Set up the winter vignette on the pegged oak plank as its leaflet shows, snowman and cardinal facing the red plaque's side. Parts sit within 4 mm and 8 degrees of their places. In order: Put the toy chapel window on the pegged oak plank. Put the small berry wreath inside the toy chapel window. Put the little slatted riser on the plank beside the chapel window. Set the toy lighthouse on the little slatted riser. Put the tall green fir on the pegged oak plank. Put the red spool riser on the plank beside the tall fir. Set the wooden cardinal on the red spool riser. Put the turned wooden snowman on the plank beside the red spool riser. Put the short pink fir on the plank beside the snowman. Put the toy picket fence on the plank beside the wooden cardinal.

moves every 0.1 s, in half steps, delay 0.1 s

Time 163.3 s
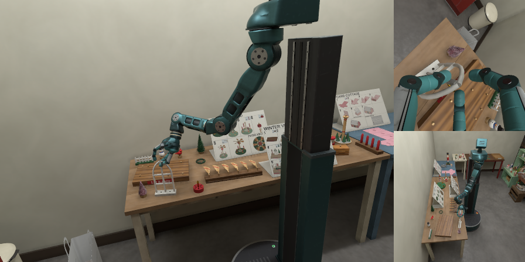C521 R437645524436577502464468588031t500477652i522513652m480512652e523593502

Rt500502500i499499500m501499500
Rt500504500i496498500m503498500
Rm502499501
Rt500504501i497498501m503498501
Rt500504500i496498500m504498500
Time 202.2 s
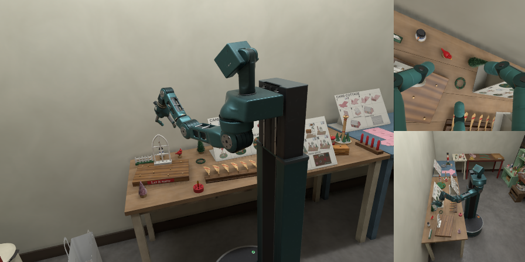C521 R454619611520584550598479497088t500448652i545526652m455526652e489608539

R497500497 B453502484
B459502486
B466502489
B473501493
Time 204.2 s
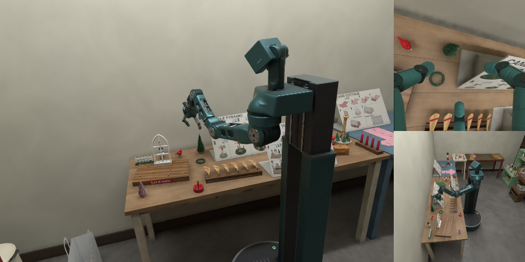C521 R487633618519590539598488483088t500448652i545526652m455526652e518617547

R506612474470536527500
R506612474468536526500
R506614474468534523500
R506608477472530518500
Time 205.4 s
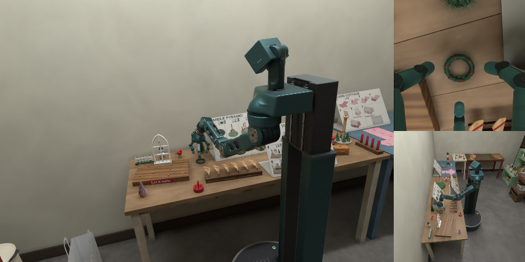C521 R488680607500600500584500446088t500448652i545526652m455526652e530643540

R500524500
R500544497
R500548497
R498542499t500503500i498499500m503499500
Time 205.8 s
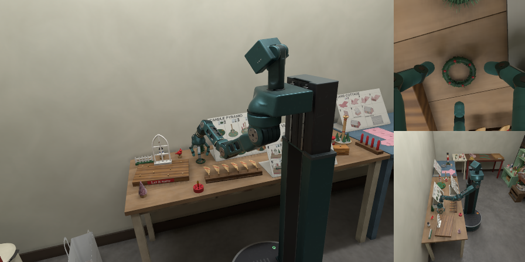C521 R488687607500600500584500446088t500448652i545526652m455526652e530645539

R500530500i496498500m504498500
R500522500t500507500i491495500m509495500
R501512498t500501500i498499500m502499500
Ri501501500m499501500
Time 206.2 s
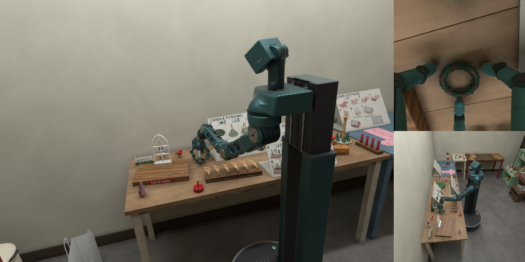C521 R488692607500600500584500446075t500453652i539523652m461523652e531647538

hold
Rt500503500i497498500m503498500
Rt500505500
hold
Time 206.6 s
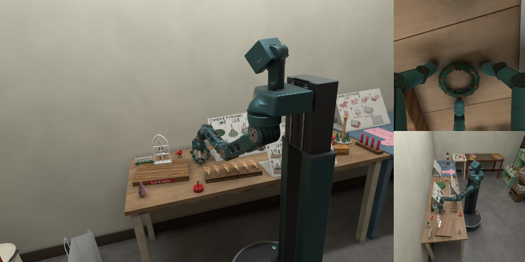C521 R488692607500600500584500446075t500454652i539523652m461523652e531647538

Rt500505500i496498500m504498500
Rt500505500i496498500m504498500
Ri496498500m504498500
Rt500500501i499500500m501500500
Rt500504499i494497499m506497499
Rt500509498i489494497m511494497
Rt500512497i485491496m515491496
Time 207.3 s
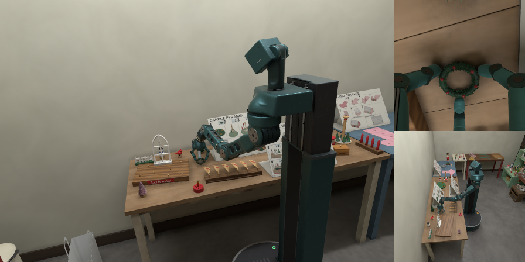C521 R488692607500600500584500446065t500459652i535520652m465520652e531647538

hold
hold
R495474493
R487446484503498500500
R472428461516486493500
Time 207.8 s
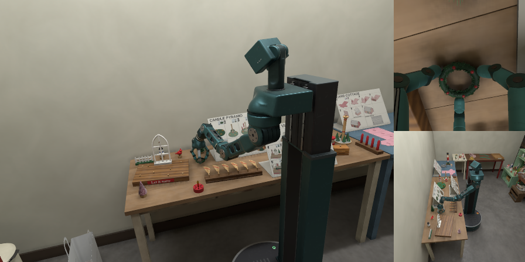C521 R487687605500600501584501446065t500459652i535520652m465520652e530647538

R459426437533472486500
R451436425544464479500
R450450426546462476500
R450462435547460475500
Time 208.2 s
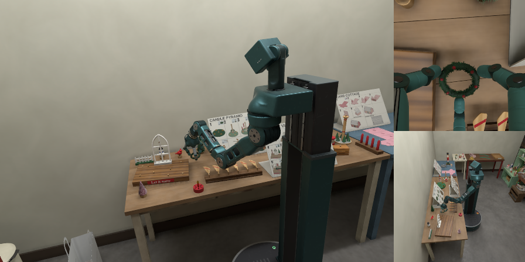C521 R478673592509595531595501468065t500459652i535520652m465520652e522655525

R450466442547460475500
R446468449549462473500
R442470457550464472500
R439472464550466471500
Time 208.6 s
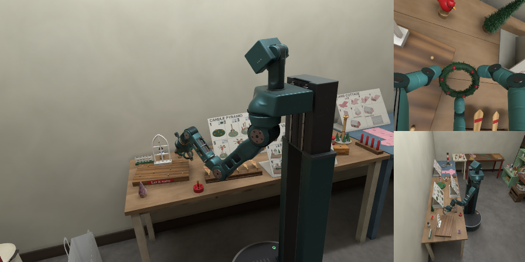C521 R467665582512575565599489494065t500459652i535520652m465520652e517662510

R436472470550468471500
R434474476551470470500
R430474481551472470500
R422472484554474470500
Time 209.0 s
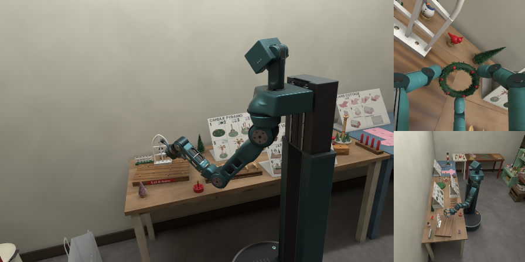C521 R452658577508542590594466508065t500459652i535520652m465520652e513664500

R414470488554476470500
R409468494552480473500
R408468504545484478500
R426474516528490485500
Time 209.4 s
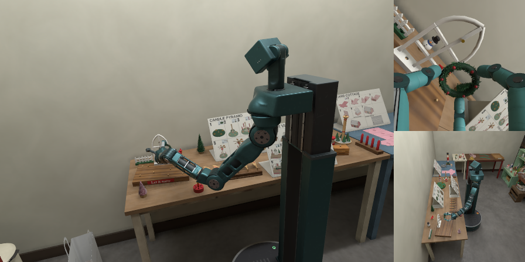C521 R435652576500509600585447505065t500459652i535520652m465520652e509662497

R451482527512494495500
R479492522
R495498509
hold
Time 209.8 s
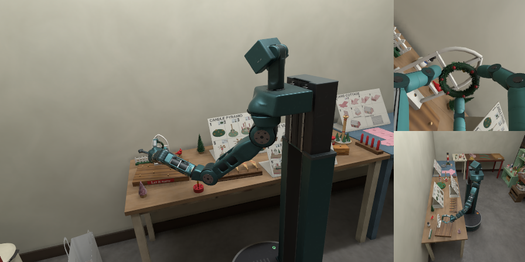C521 R426648580496500600582443503065t500459652i535520652m465520652e502655499

hold
R501500508500502500500t500509498i488493497m511493497
R499500517498504499500t500507498i491494498m509494498
R499500520498506499500t500506499i493495499m507495499
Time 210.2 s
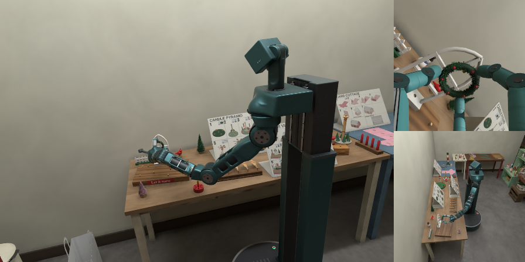C521 R426648582498500600582443502065t500459652i535520652m465520652e501654500

R499500520500506500500t500505499i494496499m505496499
R499500523t500504499i495497499m505496499
R501500527t500503499i496497499m504497499
R501500527i496497499m504497499
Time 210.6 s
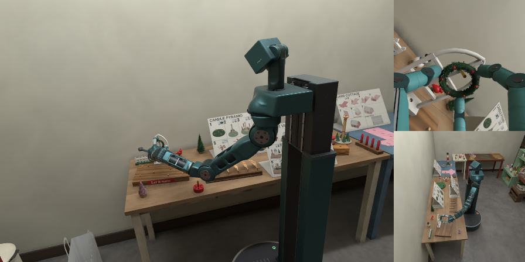C521 R426648587500500600582443500066t500458652i535520652m464521652e499651502

R501502527i497497499m503497499
R499504523t500503500m503497499
R500506518i497498499m503497499
R501506514m503497500
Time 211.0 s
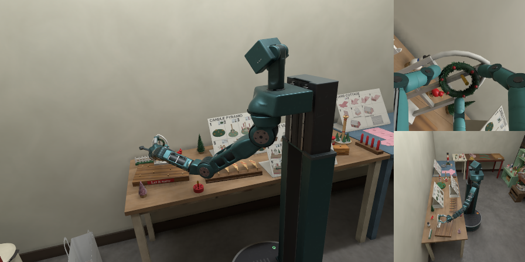C521 R426649591500500600582443500066t500458652i536521652m464521652e499649505

R501508511m503497500
R499508504m503497500
R499510502m503497500
R498512499m503498499
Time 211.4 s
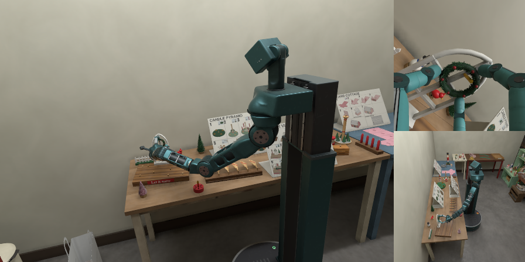C521 R426650593500500600582443500067t500459652i537521652m464521652e499648506

R501512498m502498499
R500510497t500501500
R500508497
hold
